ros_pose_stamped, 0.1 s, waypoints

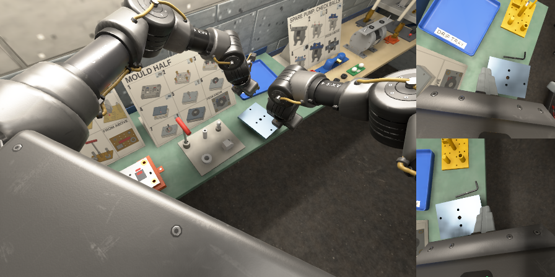R 648 -45 113, 46 -19 -87, -38 -93 0, 0. L 716 129 131, 46 -18 -87, -37 -93 0, 0. Base. Head 25 58. Camera 113 29 731, 48 22 -85, 42 -91 0
right_pose: {position: {x: 0.6479, y: -0.0445, z: 0.1126}, orientation: {x: 0.949, y: -0.184, z: 0.253, w: 0.051}}
right_gripper: {position: 0.0000}
left_pose: {position: {x: 0.7162, y: 0.1289, z: 0.1314}, orientation: {x: 0.949, y: -0.184, z: 0.252, w: 0.048}}
left_gripper: {position: 0.0000}
base: {forward: 0.0000, left: 0.0000, turn_left: 0.000}
head: {pan: 0.432, tilt: 1.017}

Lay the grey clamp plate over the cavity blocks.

right_pose: {position: {x: 0.6476, y: -0.0438, z: 0.0801}, orientation: {x: 0.951, y: -0.168, z: 0.257, w: 0.044}}
left_pose: {position: {x: 0.7209, y: 0.1321, z: 0.0946}, orientation: {x: 0.949, y: -0.178, z: 0.256, w: 0.048}}
base: {forward: 0.0000, left: 0.0000, turn_left: -0.001}
head: {pan: 0.430, tilt: 1.017}
